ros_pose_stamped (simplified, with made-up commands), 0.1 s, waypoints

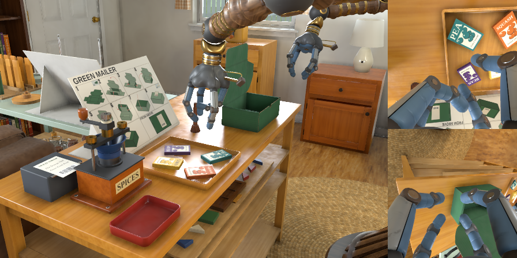R 554 -270 170, 9 49 -87, 62 66 43, 50, tips 0 -35 179, 35 0 179, 0 35 179, -34 0 178. L 702 322 122, 8 6 -100, -68 73 -1, 104, tips 0 62 179, -23 0 132, 0 -62 179, -30 0 178. Base. Camera 165 1340 537, 46 -81 -37, -87 -50 0
right_pose: {position: {x: 0.5545, y: -0.2704, z: 0.1695}, orientation: {x: -0.326, y: -0.909, z: -0.255, w: 0.045}}
right_gripper: {position: 0.0500}
right_thumb: {thumb_x: 0.0000, thumb_y: -0.0346, thumb_z: 0.1788}
right_index: {index_x: 0.0352, index_y: 0.0002, index_z: 0.1786}
right_middle: {middle_x: 0.0001, middle_y: 0.0350, middle_z: 0.1788}
right_ring: {ring_x: -0.0343, ring_y: -0.0001, ring_z: 0.1784}
left_pose: {position: {x: 0.7023, y: 0.3217, z: 0.1217}, orientation: {x: -0.366, y: 0.929, z: 0.012, w: 0.048}}
left_gripper: {position: 0.1038}
left_thumb: {thumb_x: 0.0000, thumb_y: 0.0618, thumb_z: 0.1789}
left_index: {index_x: -0.0228, index_y: -0.0001, index_z: 0.1315}
left_middle: {middle_x: 0.0004, middle_y: -0.0616, middle_z: 0.1793}
left_ring: {ring_x: -0.0301, ring_y: 0.0001, ring_z: 0.1784}
base: {forward: 0.0000, left: 0.0000, turn_left: 0.000}

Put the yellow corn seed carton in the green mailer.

right_pose: {position: {x: 0.5535, y: -0.2695, z: 0.1688}, orientation: {x: -0.328, y: -0.910, z: -0.251, w: 0.045}}
right_gripper: {position: 0.0503}
right_thumb: {thumb_x: 0.0000, thumb_y: -0.0336, thumb_z: 0.1781}
right_index: {index_x: 0.0358, index_y: 0.0002, index_z: 0.1791}
right_middle: {middle_x: 0.0001, middle_y: 0.0362, middle_z: 0.1792}
right_ring: {ring_x: -0.0343, ring_y: 0.0001, ring_z: 0.1788}
left_pose: {position: {x: 0.7269, y: 0.3878, z: 0.1215}, orientation: {x: -0.528, y: 0.848, z: 0.022, w: 0.049}}
left_gripper: {position: 0.1040}
left_thumb: {thumb_x: 0.0000, thumb_y: 0.0620, thumb_z: 0.1789}
left_index: {index_x: -0.0270, index_y: -0.0001, index_z: 0.1224}
left_middle: {middle_x: 0.0004, middle_y: -0.0611, middle_z: 0.1793}
left_ring: {ring_x: -0.0300, ring_y: 0.0002, ring_z: 0.1784}
base: {forward: -0.0001, left: 0.0000, turn_left: 0.000}
